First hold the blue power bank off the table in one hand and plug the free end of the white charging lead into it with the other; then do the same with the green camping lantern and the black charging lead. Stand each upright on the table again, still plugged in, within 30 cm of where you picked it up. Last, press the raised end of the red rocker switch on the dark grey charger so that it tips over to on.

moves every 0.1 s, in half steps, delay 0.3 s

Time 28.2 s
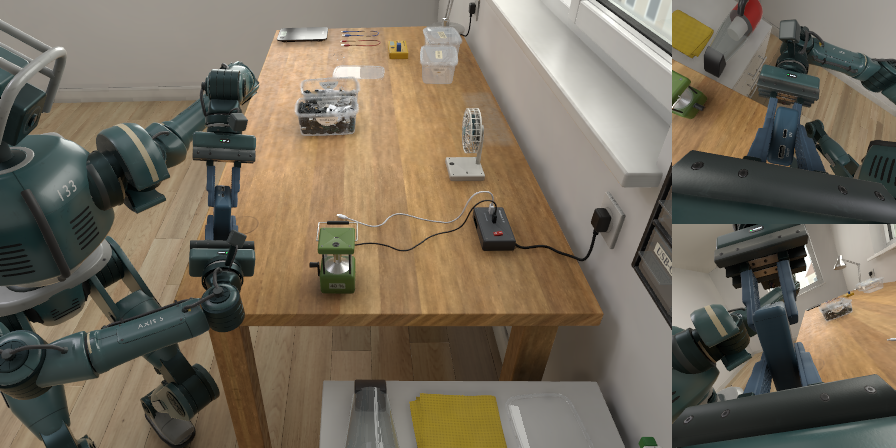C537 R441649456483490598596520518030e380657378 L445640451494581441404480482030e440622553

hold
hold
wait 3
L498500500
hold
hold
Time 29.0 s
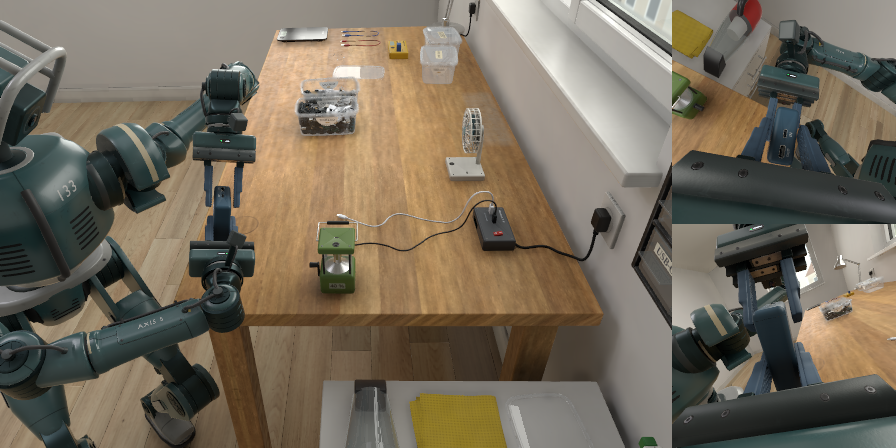C537 R441649456483490598596520519030e380657378 L445640451493581441404480483043e440622553

hold
L500498502
L502492506
L503480514
L502468522
L504462530
L511458535
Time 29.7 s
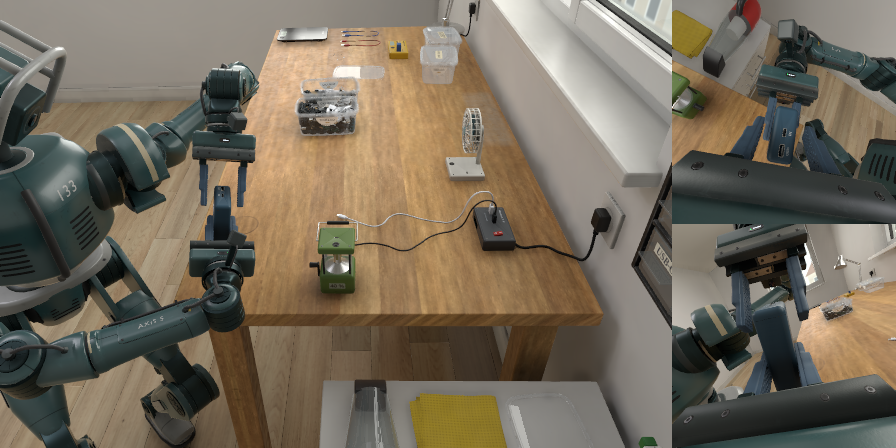C537 R441649456483490598596520519030e380657378 L445639452493581441403480483054e439622554

R502498500500502502500 L523464538502498500480
R506498502500504506500 L541478535506494500500
R514500505501506510500 L562496533508490503500
R521500510501510516500 L584516530510488503500
R527500512500516524500 L596530529512486503500
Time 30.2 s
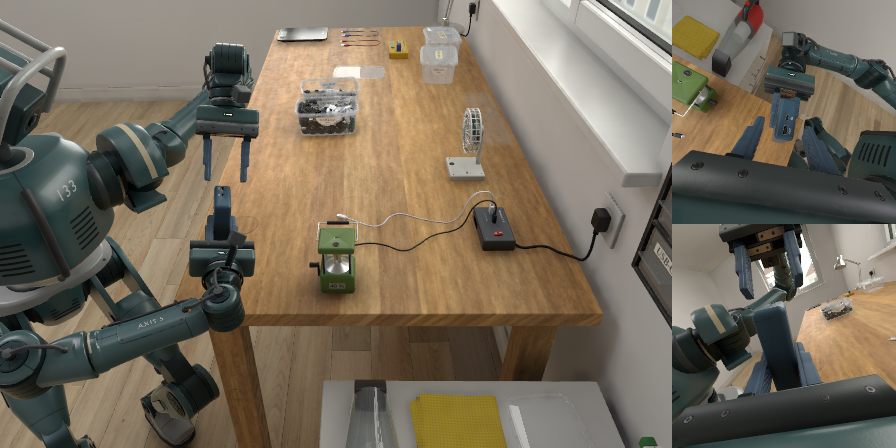C537 R441649456483490598596521518030e380657378 L448629459494581441404480483049e436621556

R533500515500520528500 L598538529514484503500
R537502513502522530500 L598546535516482503500
R539500515502520532500e500490496 L593554541518480503500
R539500515502522532500 L587560549520476503500
R537500517500522532500 L580566554522472506500
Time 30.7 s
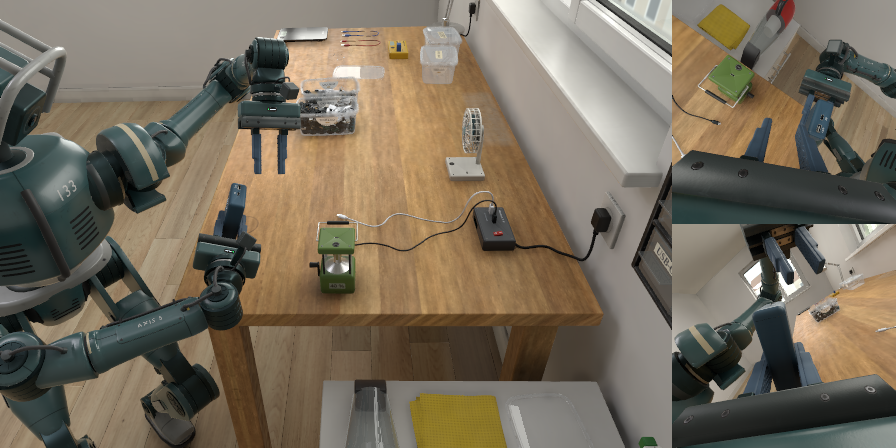C537 R447649459496489599593537508030e379658378 L469634468497586448407479471034e437620555

R537502515500522532500 L576568558524472506500
R537502513500520530500 L572570560524472506500
R537504513502520530500 L570572561524472504500
R537502515502522532500 L566572561526470504500
R537502515500522532500 L554570560526470506500
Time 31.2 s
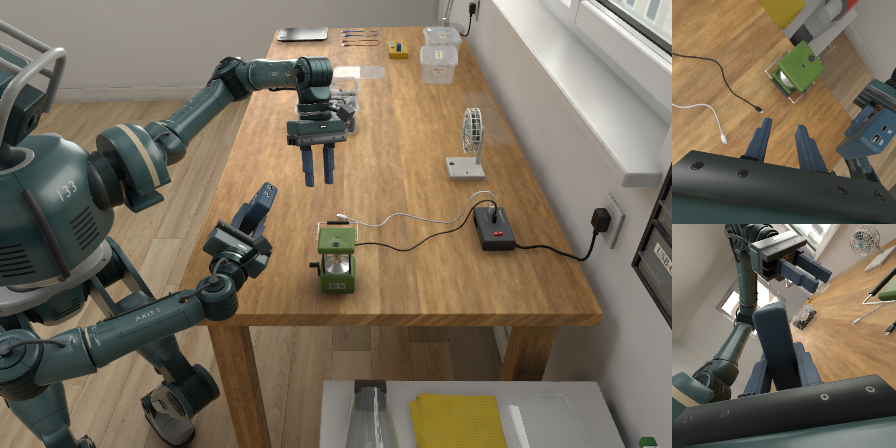C537 R457650463518492598577563491030e380655377 L491650481501593464417481448034e439619553

R537502513500520530500 L531570563524470506500
R537504513500520530500 L507566563522474504500
R535504513502522530500 L486558557520476503500
R533502513502522530500 L477546544516480505500
R529502510500518526500 L478532530512486503500
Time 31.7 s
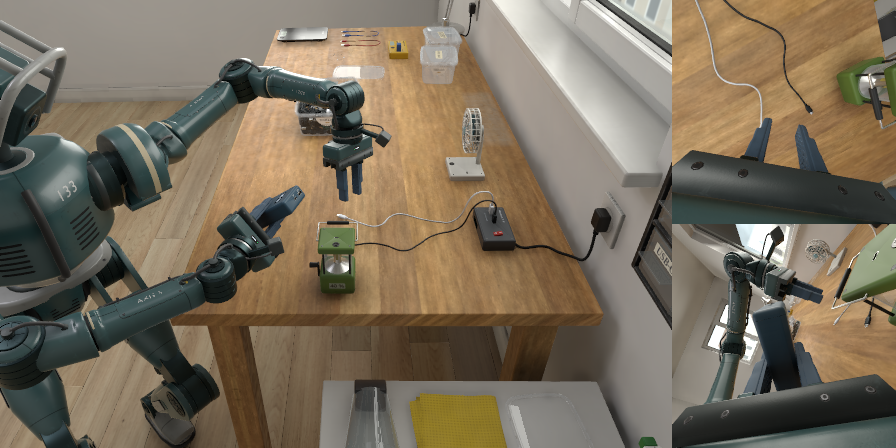C537 R467651467538500593553582478030e382649378 L505669498502599486434491425034e443618550

R523502508498514520500 L485520519508492501500
R516502505499510514500
R510500503501506510500
hold
L498500500
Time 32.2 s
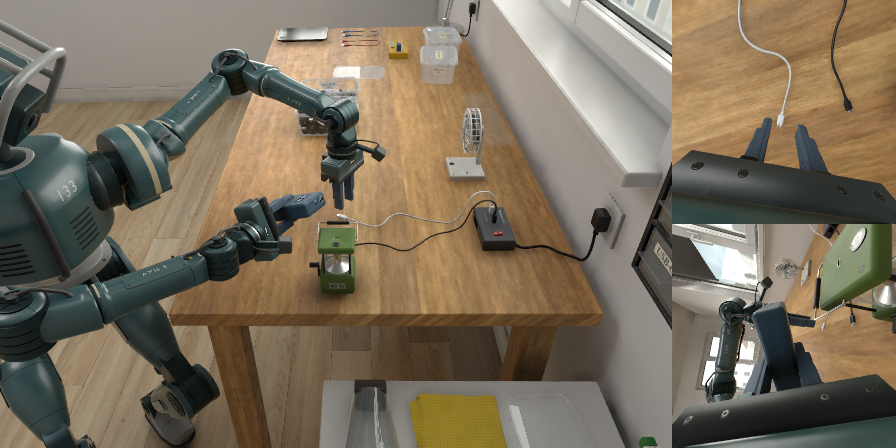C537 R475652470551512585527592471030e384639383 L501679509500600500447500415034e439613551

hold
hold
L502506500500500500492
L502516500
L502528500
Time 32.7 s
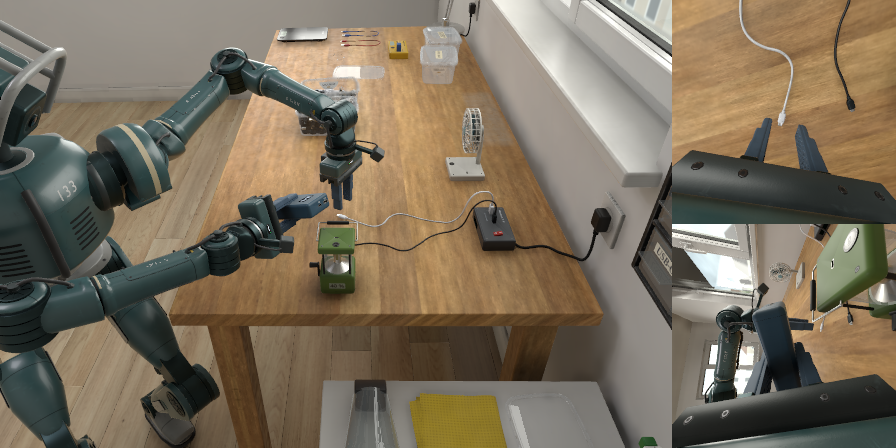C537 R477653471553514584522593471030e385637384 L500680509500600500447500415034e439613551

L502536502
L502536502
L502532502
L500524500
L500516500
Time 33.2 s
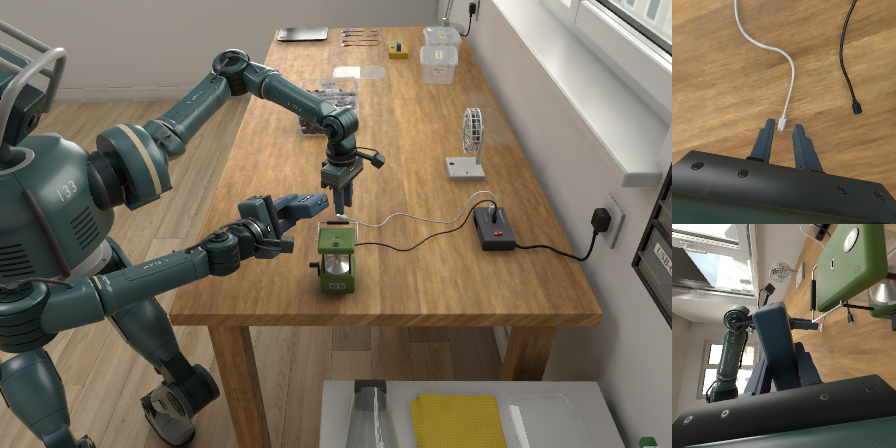C537 R477653470553514584522593471030e385637384 L501685509500600500447500415026e440614551

L500508500
L500504500
hold
hold
hold
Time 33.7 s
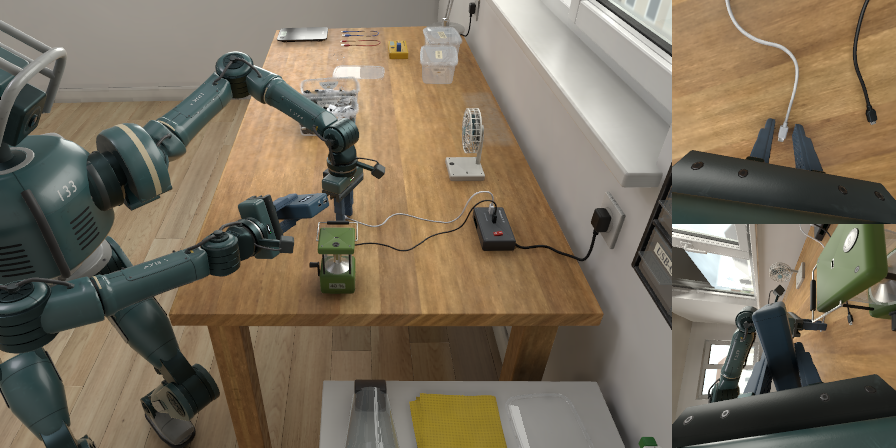C537 R477653470553514584522593471030e385637384 L501691509500600500447500415026e441615550

L500500498500502500474
hold
hold
hold
hold
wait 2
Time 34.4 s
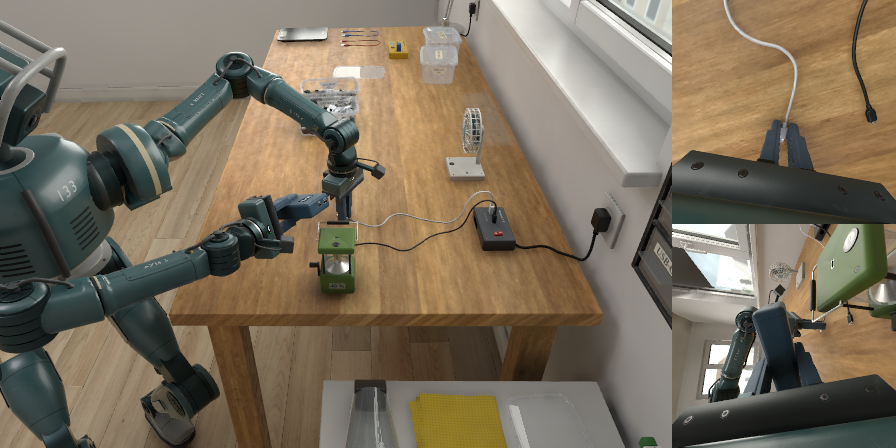C537 R477653470553514584522593471030e385637384 L501691509500600500446500416011e441615550

hold
L500494500
L500486500
L500472494
L499460486498500500500
L498446472494500498500
L497434460492498495500
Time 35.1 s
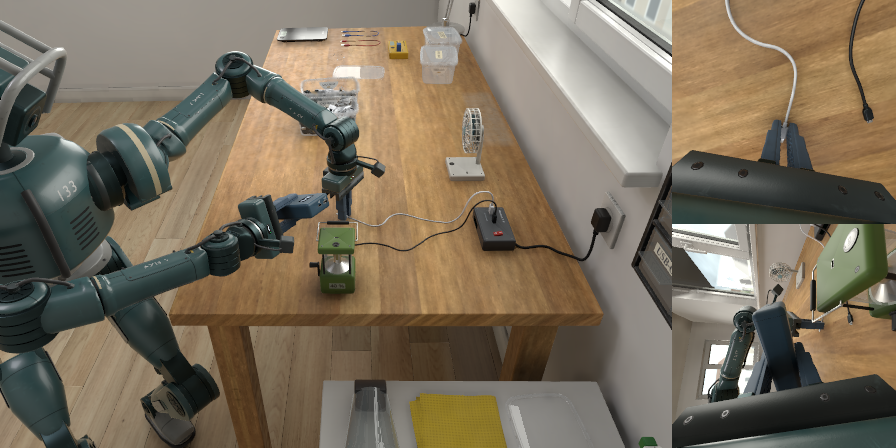C537 R477653470553514584522593471030e385637384 L501689509500600500446500416010e441615550

L494426445490498493500e502506500
L493422433488500493500
L493422427489500491500
L494422425489500491500
L494428421487500491500
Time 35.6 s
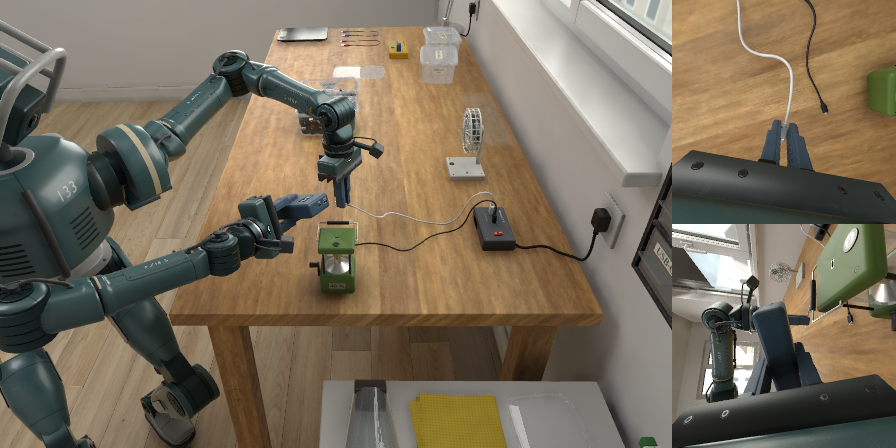C537 R477653470553514584522593471030e385637384 L500673499505600494447497415010e440614551

L494436415485500491500
L494448415485498491500
L494456417485498491500
L492462419485500491500
L490466421485500489500
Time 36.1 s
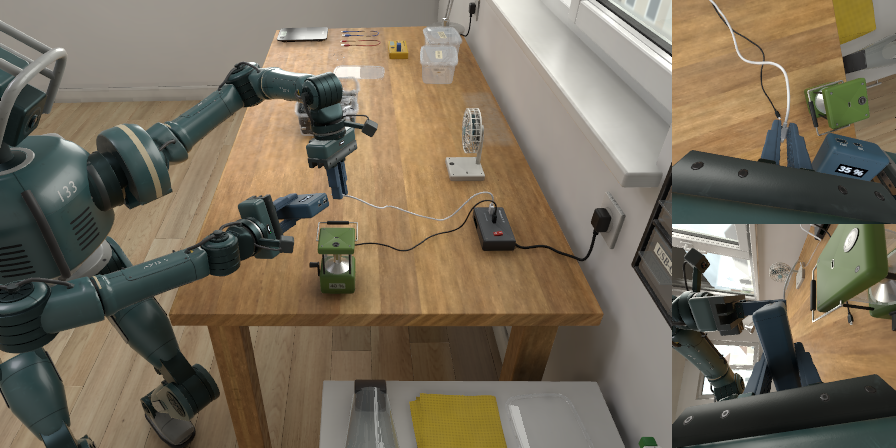C537 R477653470553514584522593471030e385637384 L499654478513598483447492416010e447620546

L487474433487500491500
L482480444488500495500
L481486464490500499500
L483492481
R499502514 L486496493494502502500
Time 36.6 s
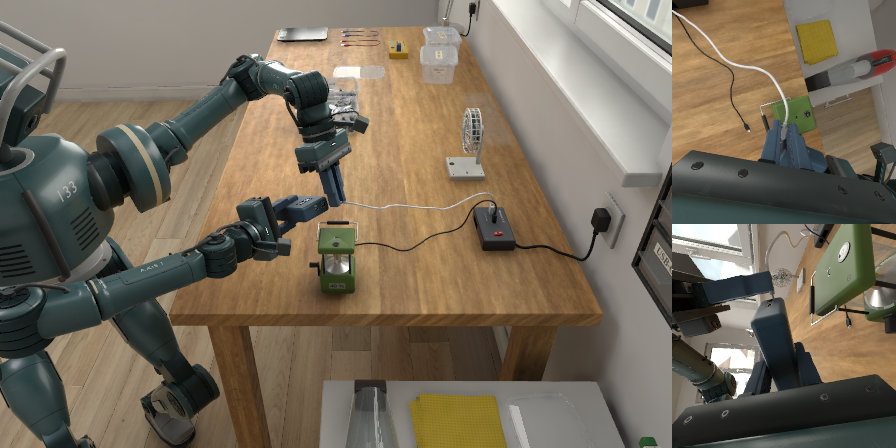C537 R477652468556513582522593471030e384638382 L498647460522594474447489416010e451613539

hold
hold
hold
L490496493
L489496491498504502500
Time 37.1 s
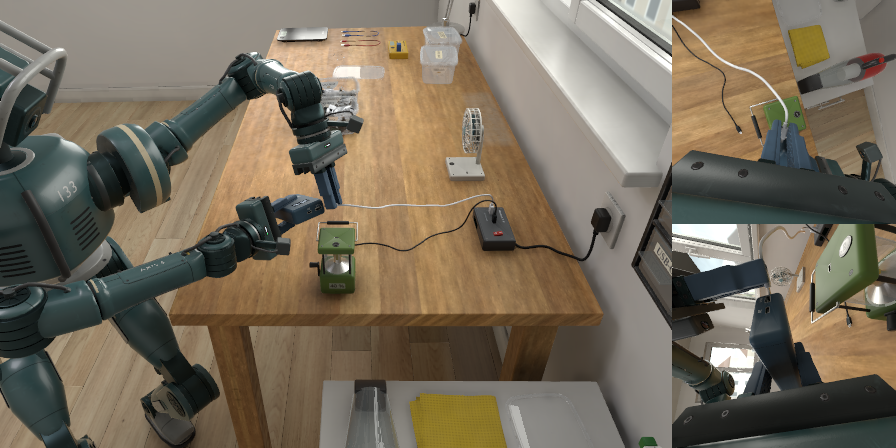C537 R476652469555513582522593470030e384638382 L497646458523593471447488416010e451611539

L485496489500510500500
L481496485502516498500
L476496478502524496500
L468496472502530496500
L464494467502534496500
L470496474506532494500
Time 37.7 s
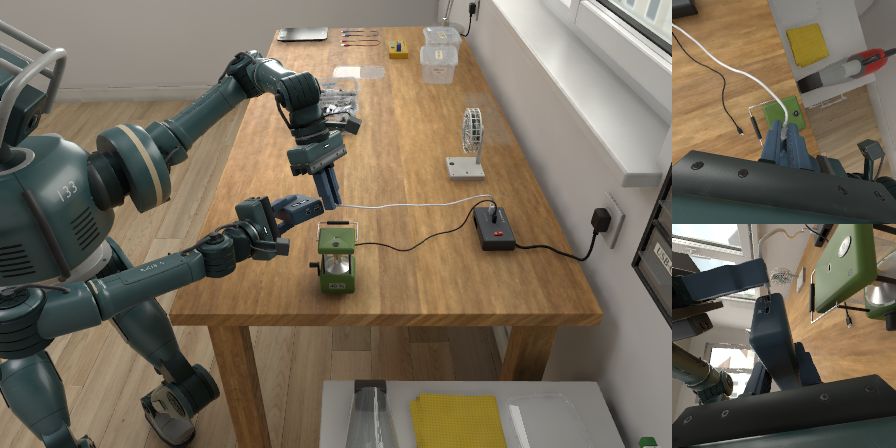C537 R476652469556513582522593470030e384638382 L496645457524593473442491419010e451610538

L470498476504528496500
L475498482502520498500
L479500486500514500500
L483500491500508502500
hold
